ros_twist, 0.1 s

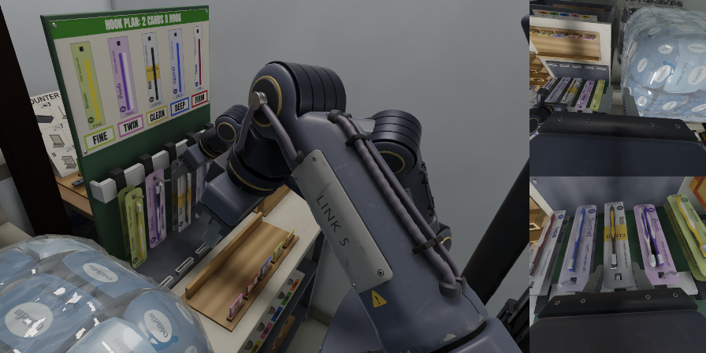R 633 -15 269, 66 1 -75, 0 100 2, 49. L 327 250 415, 40 0 -92, 0 100 0, 17. Base. Camera 124 518 721, 39 -75 -54, -86 -50 8

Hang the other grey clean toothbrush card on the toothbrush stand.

right_twist: {linear: {x: 0.001, y: -0.008, z: 0.001}, angular: {x: 0.00, y: 0.00, z: 0.00}}
right_gripper: {position: 0.064}
left_twist: {linear: {x: 0.000, y: 0.000, z: 0.000}, angular: {x: 0.00, y: 0.00, z: 0.00}}
left_gripper: {position: 0.017}
cmd_vel: {linear: {x: 0.000, y: 0.000}, angular: {z: 0.00}}
